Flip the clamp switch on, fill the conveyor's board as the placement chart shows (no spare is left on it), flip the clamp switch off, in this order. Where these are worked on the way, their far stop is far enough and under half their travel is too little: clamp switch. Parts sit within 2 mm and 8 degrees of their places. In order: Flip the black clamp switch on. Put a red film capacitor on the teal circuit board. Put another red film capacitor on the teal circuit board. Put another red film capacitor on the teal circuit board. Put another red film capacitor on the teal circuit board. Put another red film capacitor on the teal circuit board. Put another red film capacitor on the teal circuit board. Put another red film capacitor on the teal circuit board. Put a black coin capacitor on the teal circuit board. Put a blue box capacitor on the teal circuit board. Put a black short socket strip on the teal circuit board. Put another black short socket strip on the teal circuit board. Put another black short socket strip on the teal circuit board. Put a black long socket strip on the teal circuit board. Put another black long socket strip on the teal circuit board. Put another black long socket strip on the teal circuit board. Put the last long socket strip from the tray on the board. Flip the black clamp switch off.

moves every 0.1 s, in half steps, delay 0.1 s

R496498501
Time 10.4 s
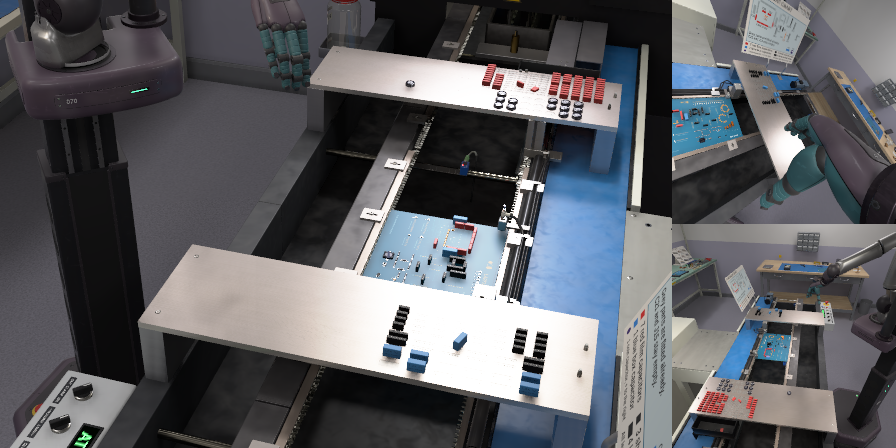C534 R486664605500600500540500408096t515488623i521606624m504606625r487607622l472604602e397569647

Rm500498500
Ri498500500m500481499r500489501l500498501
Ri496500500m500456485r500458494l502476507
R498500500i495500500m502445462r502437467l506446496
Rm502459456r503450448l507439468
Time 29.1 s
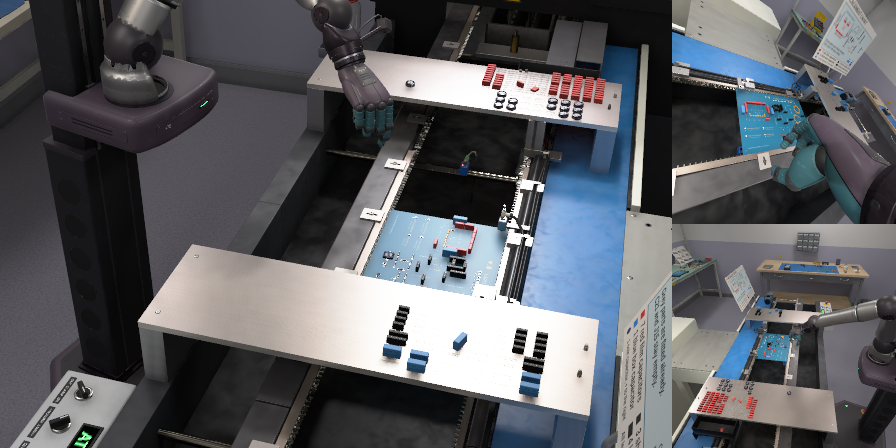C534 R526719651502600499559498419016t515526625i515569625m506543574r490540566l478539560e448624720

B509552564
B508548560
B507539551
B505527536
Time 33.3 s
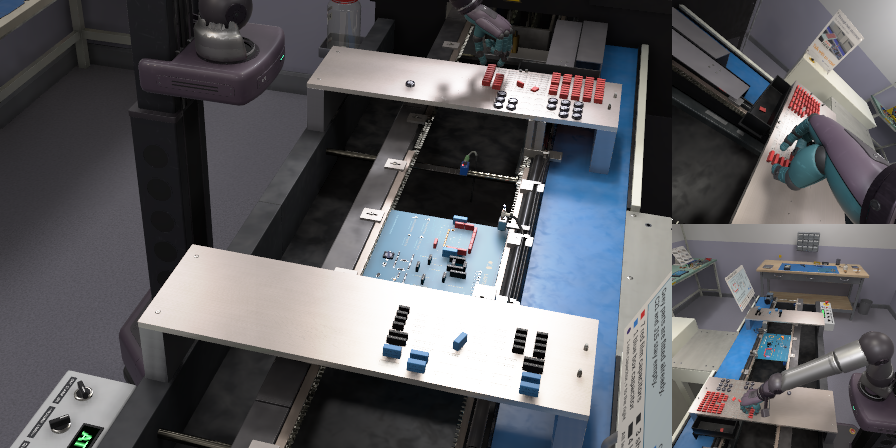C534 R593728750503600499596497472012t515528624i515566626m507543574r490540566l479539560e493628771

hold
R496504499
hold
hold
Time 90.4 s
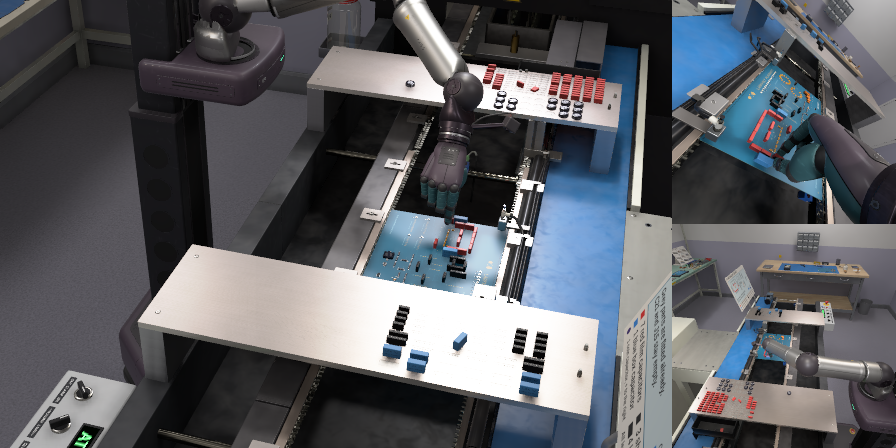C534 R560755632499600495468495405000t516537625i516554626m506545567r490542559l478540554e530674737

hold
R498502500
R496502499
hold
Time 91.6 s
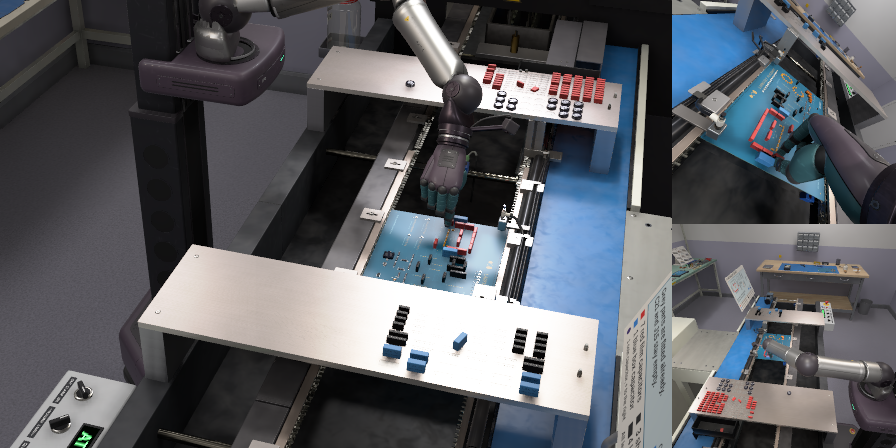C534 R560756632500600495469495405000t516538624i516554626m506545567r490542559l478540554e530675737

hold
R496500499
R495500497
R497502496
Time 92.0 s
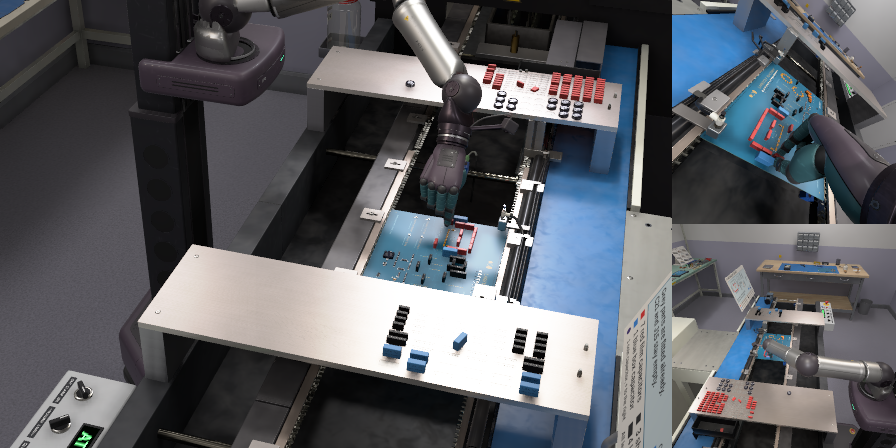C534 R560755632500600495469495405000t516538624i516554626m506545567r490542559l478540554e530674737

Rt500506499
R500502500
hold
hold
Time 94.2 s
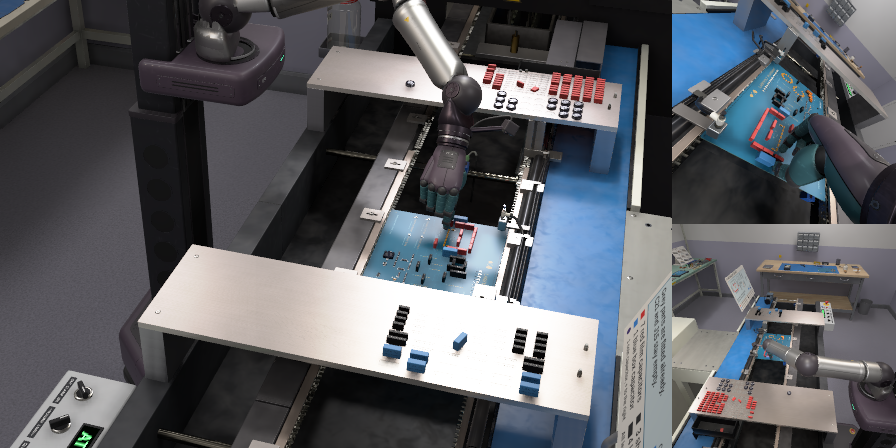C534 R560756632500600495469495405006t515532624i515562625m506543574r490540566l479539559e530675737

R499448506502498500500
R506430525502494500500
R513422547500486500500
R520426564500472500500
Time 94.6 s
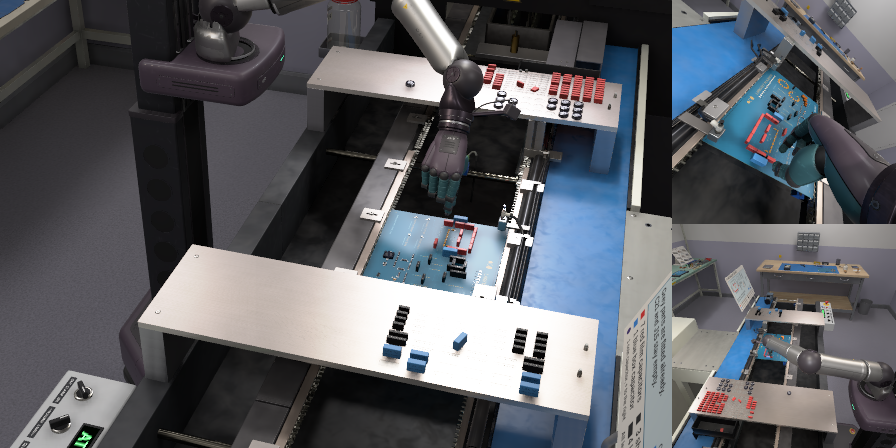C534 R561747634500600496471496404006t515532624i515562625m506543574r490540566l479539559e528670738

R523434569500462500500
R523442571500454500500
R523444573500452500500
R524446575500452500500
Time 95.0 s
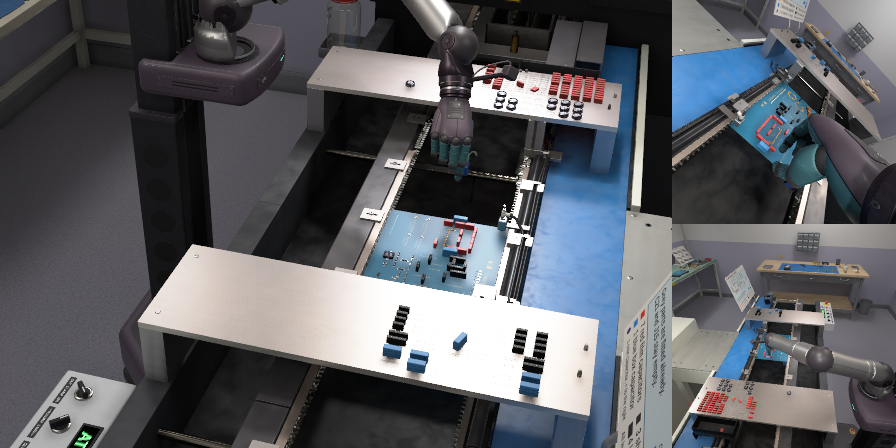C534 R565735646501600495493495400006t515532624i515562625m506543574r490540566l479539559e523657748

R526446575502452500500
R526450575502452502500
R526454577502452502500
R526462579500452500500
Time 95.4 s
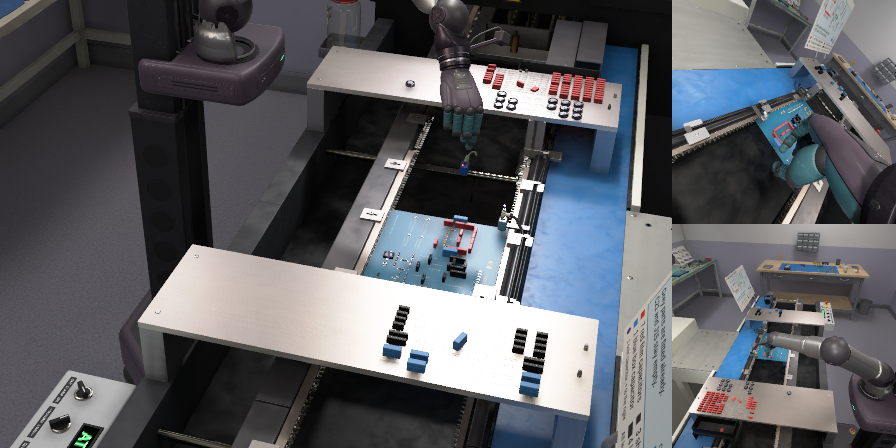C534 R569727660502600496522496403006t515532624i515562625m506543574r490540566l479539559e514643754

R527468583500452500500e448446514
R527478585500452500500
R530484588500452500500
R530490587502452500500
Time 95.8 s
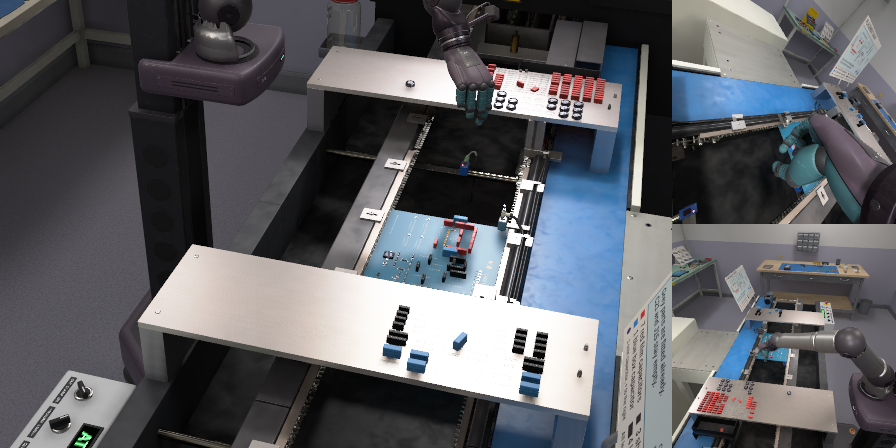C534 R575722674502600497549496413006t515532624i515562625m506543574r490540566l479539559e505633757

R530494588502452500500
R530496587502452500500
R530498588500452500500
R530498588500452500500
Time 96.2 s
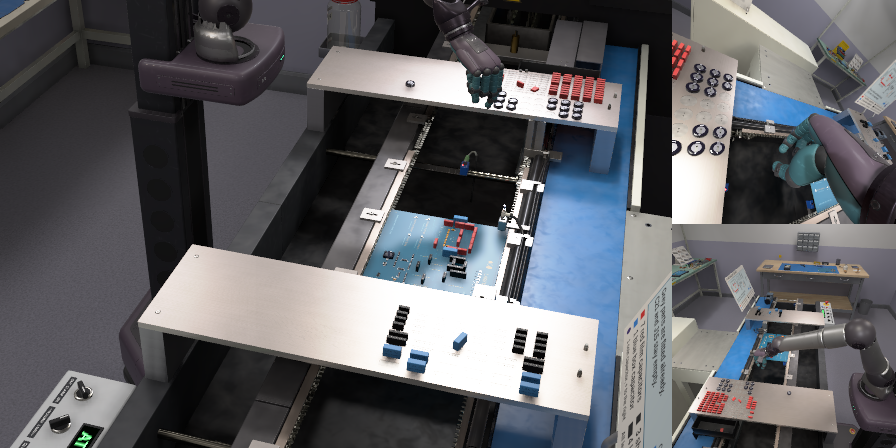C534 R580721690503600498572497431006t515532624i515562625m506543574r490540566l479539559e497626755

R530498588500452500500
R528498589500452500500
R530498588502452500500
R530500592502458500500
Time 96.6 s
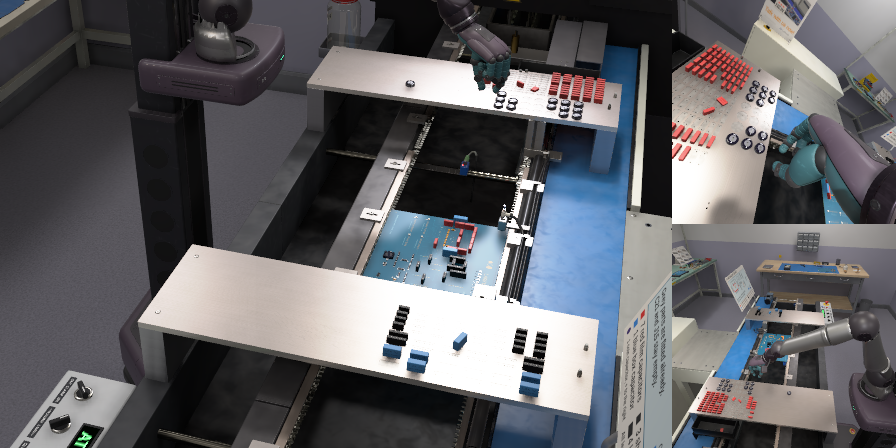C534 R586721706503600498589497455006t515532624i515562625m506543574r490540566l479539559e492622750

R533498598502466500500
R534502602500478500500
R531506598
R523516571
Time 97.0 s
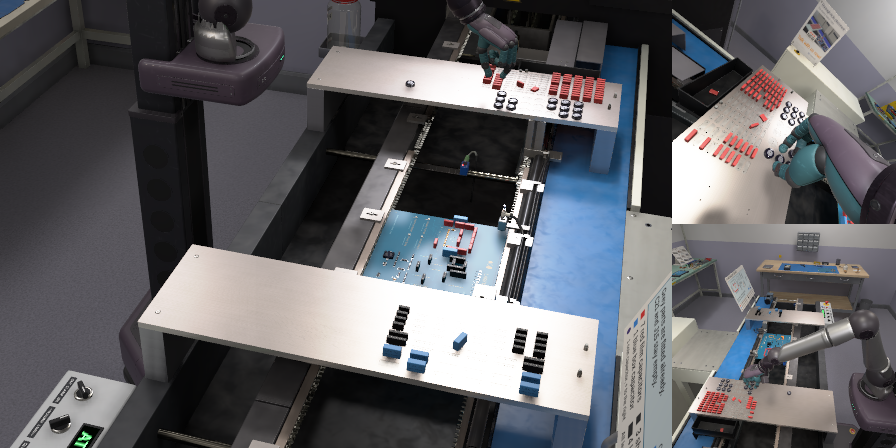C534 R592721723503600499596497472006t515532624i515562625m506543574r490540566l479539559e492621749

R515522544
R505520517
hold
hold
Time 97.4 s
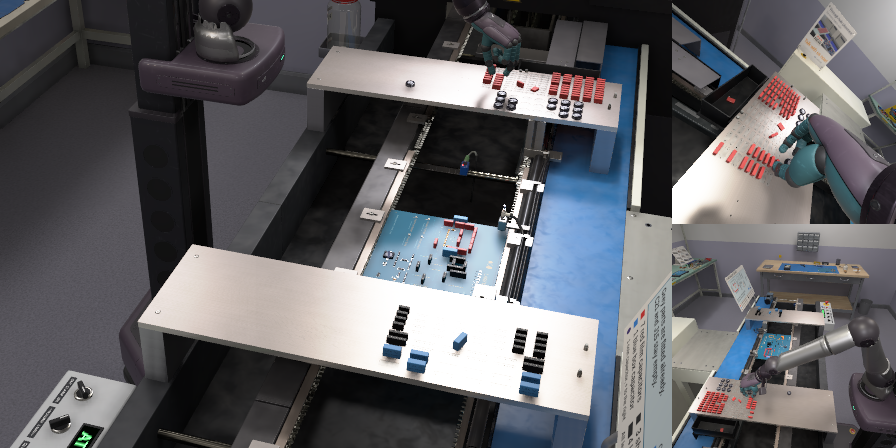C534 R594725731502600499596497473006t515532624i515562625m506543574r490540566l479539559e495624755

hold
Rt500496500i500504500
hold
hold
hold
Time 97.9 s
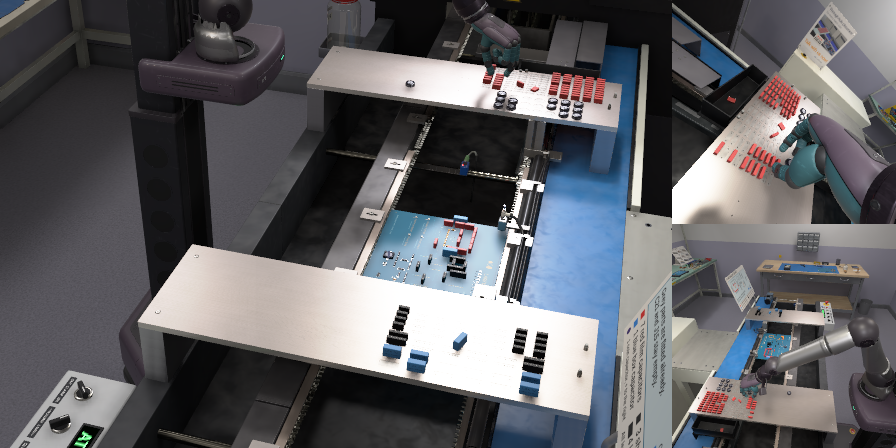C534 R594725731503600499596497473010t515529624i515565625m506543574r490540566l479539559e495624755

R498500498
R496508499500498500500
R496518499500496500500
R496524499
R495524497
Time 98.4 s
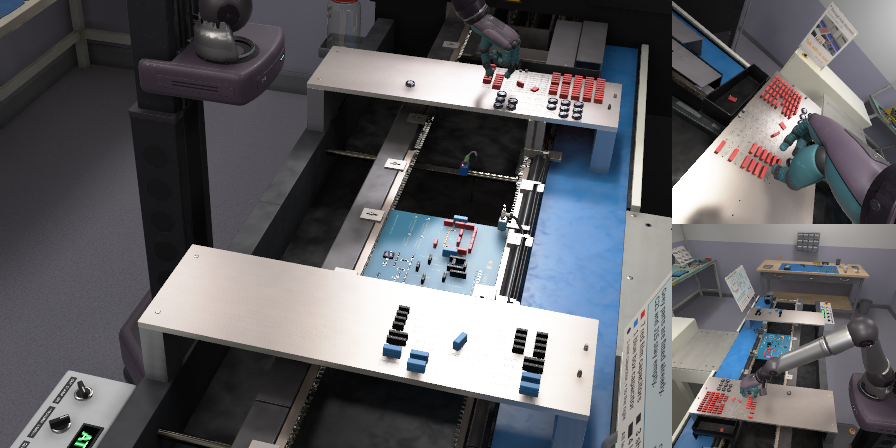C534 R594726731503600499597497474012t515528624i515566625m506543574r490540566l479539559e495624754

R498520498
R498516498
hold
hold
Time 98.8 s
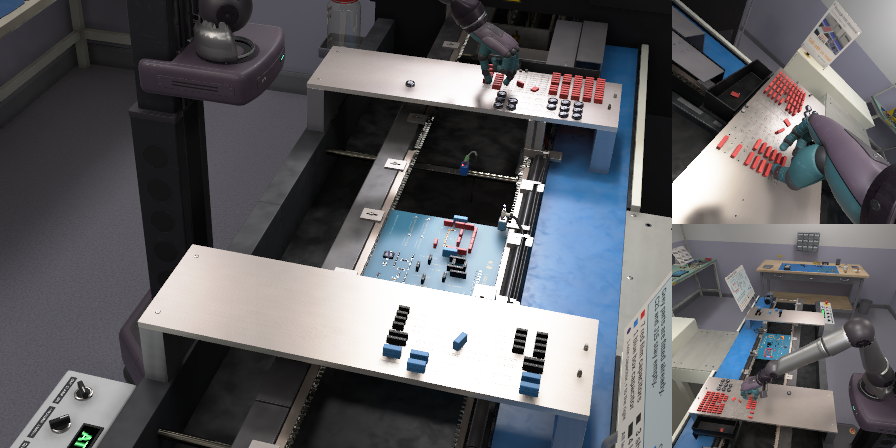C534 R594730731502600499597497475012t515528624i515566625m506543574r490540566l479539559e497626753

hold
hold
Rt500506500i500495500
hold
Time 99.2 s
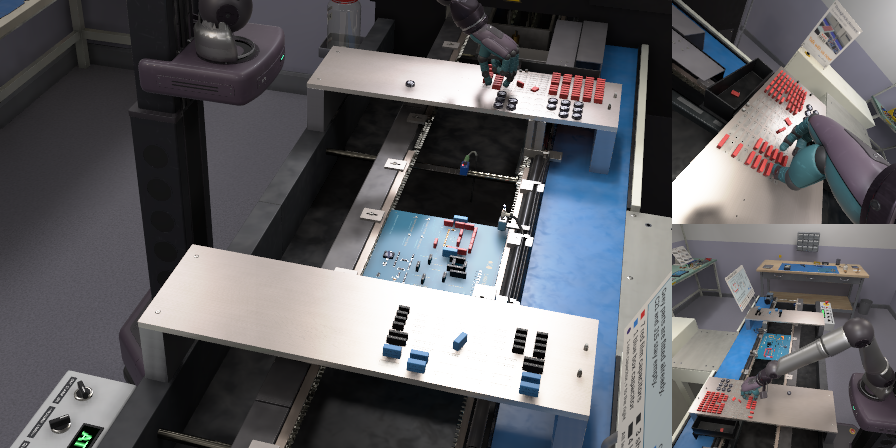C534 R594731731502600499597497475010t515529624i515565625m506543574r490540566l479539559e497626753

Rt500506500i500495500
Rt500501500i500499500
Rt501505498i501495498m500500499r500500498l500500499
Rt501506498i501494498m500500497r500500497l500500497
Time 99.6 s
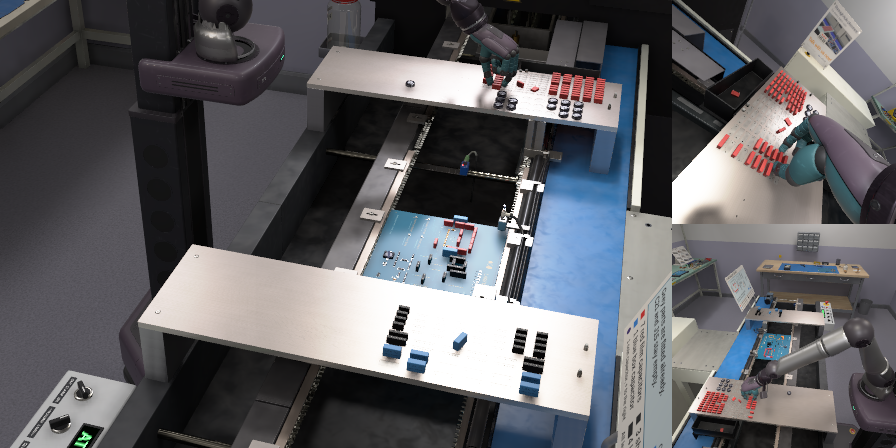C534 R594731731503600499597497475006t515532625i515562626m506543574r490540566l479539559e497626753

R498496498t501507498i501493498r500500497
R498492498m500500497r500500497l501500497
R498484498m500500497r500500497
R498474498m500500497r500500497l501501498
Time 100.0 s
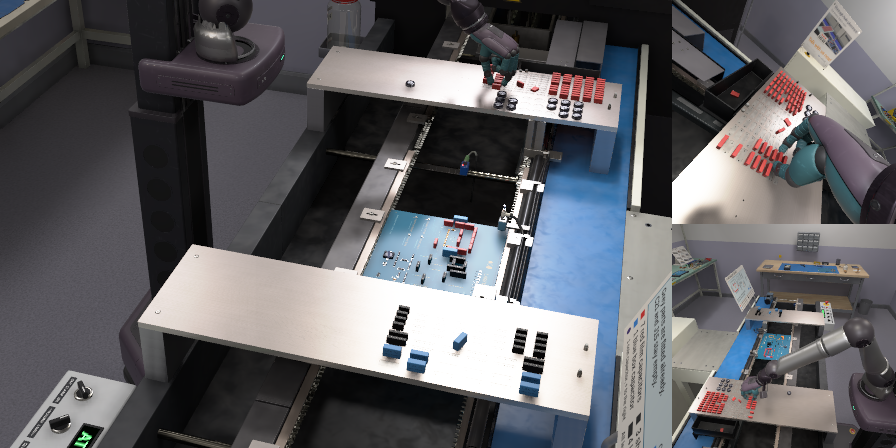C534 R594730731503600499597497475005t515532624i516561625m506544571r490540562l479539556e497626753

R506470497500502500500
R521472493m500500497r500501498l500501499
R529484491500502500500
R529498489
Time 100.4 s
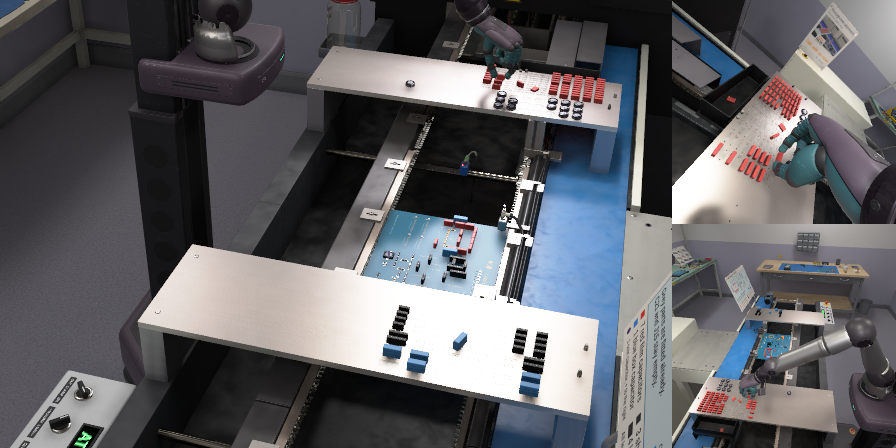C534 R596726730503600499596497474005t515532624i516561625m506544567r490541560l479541554e496625754

R519504491
hold
hold
hold
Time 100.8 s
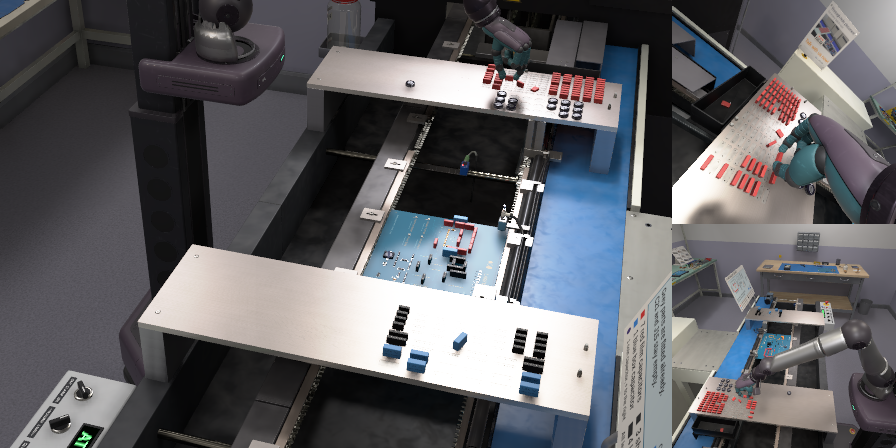C534 R600726729502600499596497473005t515532624i516561625m506544566r490541559l479541554e499627753

R496502499500504498500
R496506499500506500500
R498510498
R498512500
R498510500
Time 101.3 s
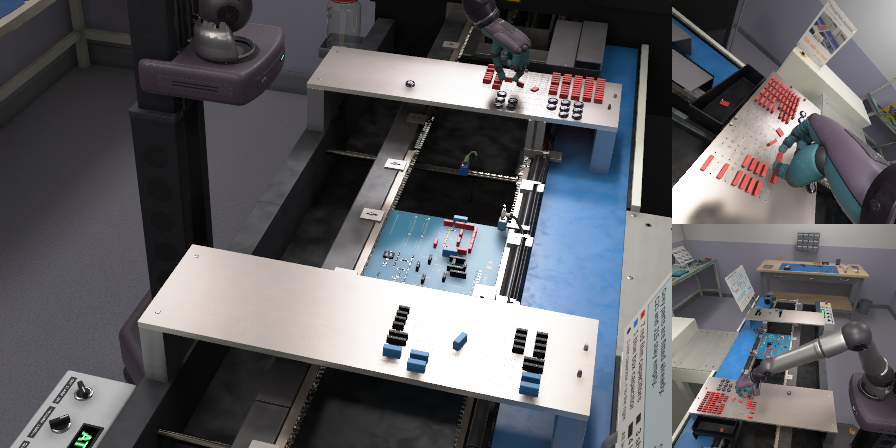C534 R600727729502600499596497471005t515532624i516561625m506544566r490541559l479541554e500628755

R496510501
hold
R496506499
hold
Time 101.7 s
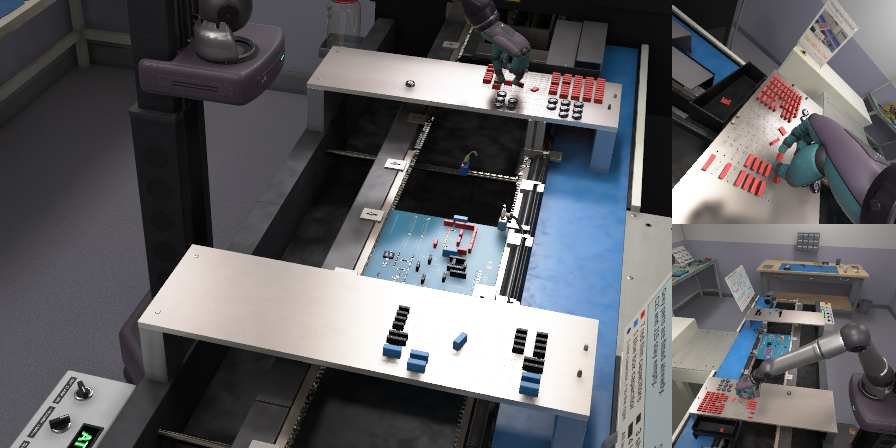C534 R600729729502600499596497471005t515532624i516561625m506544566r490541559l479541554e501629755

R498502498
R500500498
R500500498
R499500496
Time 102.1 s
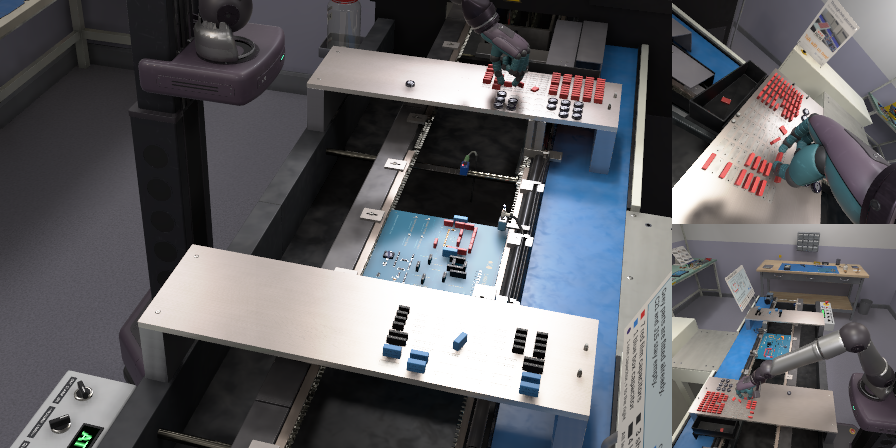C534 R600730729502600499596497471005t515532624i516561625m506544566r490541559l479541554e501629755

hold
R498500498
R498500500
R496500503
